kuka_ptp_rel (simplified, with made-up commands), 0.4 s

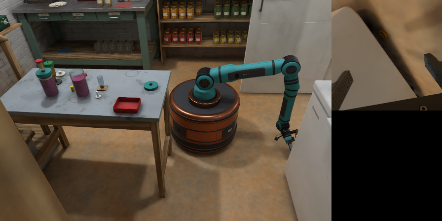R joints -82 71 106 -115 54 117, 318 705 110, 77 27 -58, -64 31 -71, 110. Base. Camera 1756 -103 1674, -78 -10 -62, -8 99 -6

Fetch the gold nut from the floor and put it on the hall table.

PTP_REL {A1 2.93, A2 5.04, A3 0.48, A4 -16.13, A5 15.44, A6 -26.81}
